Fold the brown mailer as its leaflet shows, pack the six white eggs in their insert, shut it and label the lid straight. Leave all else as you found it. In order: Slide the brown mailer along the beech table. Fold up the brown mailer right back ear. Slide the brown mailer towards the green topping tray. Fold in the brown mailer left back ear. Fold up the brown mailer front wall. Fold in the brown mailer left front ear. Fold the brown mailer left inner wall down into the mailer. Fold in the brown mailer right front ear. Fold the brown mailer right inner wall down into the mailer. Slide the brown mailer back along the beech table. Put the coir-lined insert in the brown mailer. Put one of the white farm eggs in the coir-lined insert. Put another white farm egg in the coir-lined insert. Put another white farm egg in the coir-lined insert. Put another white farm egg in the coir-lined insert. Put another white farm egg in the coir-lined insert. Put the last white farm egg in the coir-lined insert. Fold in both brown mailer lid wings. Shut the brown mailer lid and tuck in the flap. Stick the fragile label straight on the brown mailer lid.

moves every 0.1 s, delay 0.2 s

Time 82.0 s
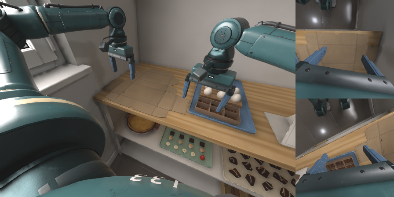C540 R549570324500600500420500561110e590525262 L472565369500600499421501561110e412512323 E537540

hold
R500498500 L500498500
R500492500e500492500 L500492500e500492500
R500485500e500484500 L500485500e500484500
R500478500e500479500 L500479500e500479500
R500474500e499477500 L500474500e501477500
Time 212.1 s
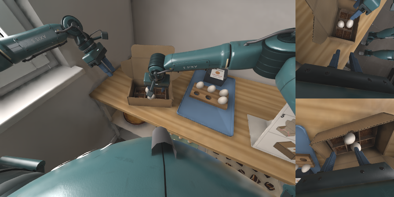C550 R515608354505594535401500514058e577532305 L459585360547588497492501400030e391541300 E506550

R561499491500504500500
R561499491500504499500
R560499491500504499500
R560499492499504500500
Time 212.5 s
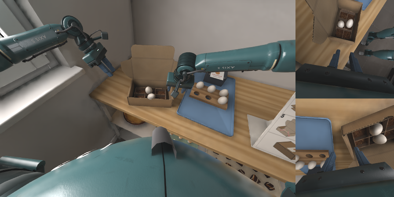C550 R541607350507594534402500521058e598528296 L459585360547588497492501400030e391541299 E506550

R561498492500504500500e536499464
R560499491500504500500e531499464
R559499491500504500500
R560501492499504499500
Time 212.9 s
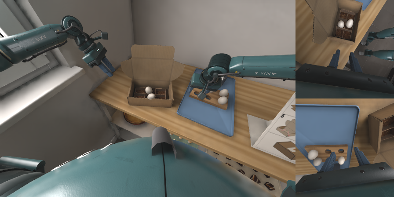C550 R571606345509594534404500527058e619528277 L459585360547588497492501400030e390541299 E506550

R561504493500505499500
R559509494500505500500
R546510496500504500500
R522506498
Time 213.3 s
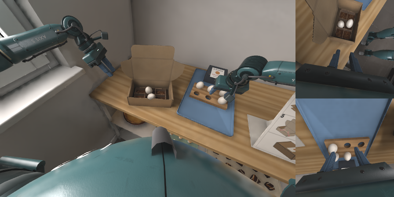C550 R593606342511594533405500533058e626531265 L459585360547588497492501400030e390541300 E506550

R505501500
hold
hold
hold
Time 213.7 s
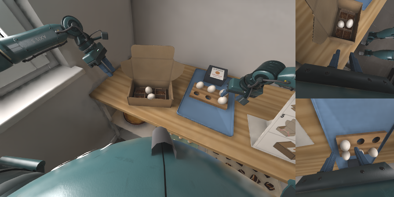C550 R606609341512594532407500536058e629533259 L459585360547588497492501400030e391541300 E506550

R501517506
R503532512e492506519
R504534512
R503525509
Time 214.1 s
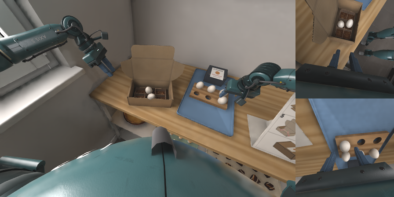C550 R606614343513594532407500536058e629534261 L459585360547588497492501400030e391541300 E506550

R502513504
R500504501
R500500500
R500500500500500500497
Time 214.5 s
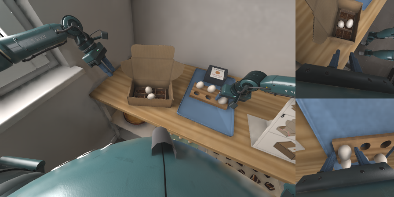C550 R607623346512594532407500536058e626536267 L459585360547588497492501400030e390541300 E506550

hold
R500500500500500500497
hold
R500500500500500500497
